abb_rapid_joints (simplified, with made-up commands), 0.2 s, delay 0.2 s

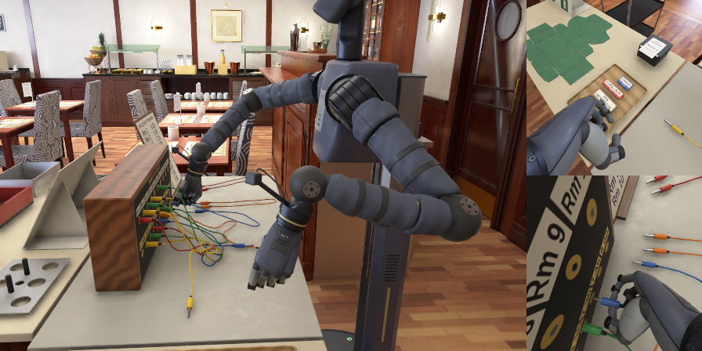R joints 75 38 -111 86 -120 48 -9, 600 -181 75, 42 60 -68, -2 -74 -67, 2, tips 20 34 106, 24 57 108, 6 45 63, -10 43 56, -22 42 50. L joints -43 36 46 133 50 -83 81, 301 446 189, 26 -50 -82, -31 -85 42, 11, tips 18 -29 107, 18 -66 107, 6 -43 74, -10 -41 66, -21 -39 60. Torso joints 788. Camera 294 1161 635, -1 -95 -31, -100 0 1
T_ROB_R: MoveAbsJ [75.0,38.3,-110.5,85.8,-119.8,48.3,-9.1], v10, fine, tool0;
T_ROB_R: g_MoveTo 2.3;
T_ROB_R: Set_thumb [19.5,34.1,106.0];
T_ROB_R: Set_index [23.8,57.5,108.4];
T_ROB_R: Set_middle [6.5,45.3,62.6];
T_ROB_R: Set_ring [-10.4,43.3,55.7];
T_ROB_R: Set_little [-22.2,42.3,50.4];
T_ROB_L: MoveAbsJ [-43.3,36.4,46.2,132.8,49.7,-82.6,81.2], v10, fine, tool0;
T_ROB_L: g_MoveTo 10.9;
T_ROB_L: Set_thumb [17.5,-28.6,106.5];
T_ROB_L: Set_index [17.5,-65.8,107.4];
T_ROB_L: Set_middle [6.4,-43.2,74.2];
T_ROB_L: Set_ring [-9.7,-40.6,65.6];
T_ROB_L: Set_little [-21.4,-38.8,59.6];
Set_torso [788.5];

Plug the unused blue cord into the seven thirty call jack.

T_ROB_R: MoveAbsJ [75.1,38.2,-110.5,85.7,-119.8,48.1,-9.3], v10, fine, tool0;
T_ROB_R: g_MoveTo 0.2;
T_ROB_R: Set_thumb [21.0,50.4,96.7];
T_ROB_R: Set_index [21.5,41.8,97.7];
T_ROB_R: Set_middle [6.5,45.3,62.8];
T_ROB_R: Set_ring [-10.5,43.5,55.6];
T_ROB_R: Set_little [-21.6,42.0,50.7];
T_ROB_L: MoveAbsJ [-43.2,36.4,46.1,132.8,49.7,-82.6,81.3], v10, fine, tool0;
T_ROB_L: g_MoveTo 11.0;
T_ROB_L: Set_thumb [17.6,-28.7,106.5];
T_ROB_L: Set_index [17.6,-64.9,107.3];
T_ROB_L: Set_middle [6.4,-43.3,74.4];
T_ROB_L: Set_ring [-9.7,-40.6,65.7];
T_ROB_L: Set_little [-21.2,-38.8,59.6];
